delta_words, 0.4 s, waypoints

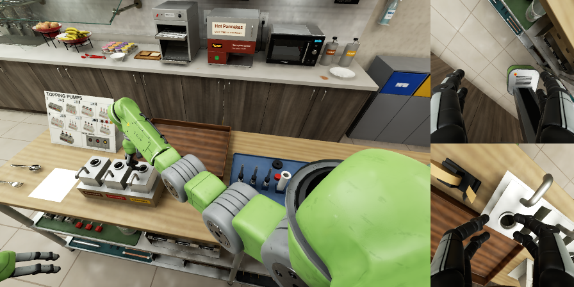R -293 609 495, -1 100 -1, -89 -1 -45, 41, tips 18 -30 147, 18 27 147, -18 28 147, -18 -32 147. L -509 611 93, 0 100 0, 82 0 57, 126, tips 18 74 147, 18 -74 147, -18 -74 147, -18 74 147. Base. Head -35 45. Camera 800, 0 71 71, 100 0 0

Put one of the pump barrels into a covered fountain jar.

R right 152 up 10 away 56 cw 16 tipright 1 close 2t500501500i500500500m500500500r500504500 L right 1 up 1 tipaway 0 B500500500
